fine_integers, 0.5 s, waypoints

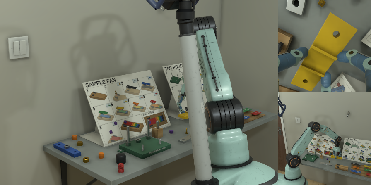R 388 -344 80, 1 -1 -100, 100 -3 1, 48, tips 0 -38 147, 24 17 145, -23 17 145. Base. Camera -838 1209 685, 69 -68 -25, -70 -71 0
38802,-34423,8027,22462,21708,14,4792,0,-3835,14669,2385,1672,14548,-2310,1652,14538,0,0,0

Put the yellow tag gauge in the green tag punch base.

36395,-22625,10669,22377,21841,8,3264,0,-2564,14362,1713,973,14253,-1713,1048,14237,11,32,-4
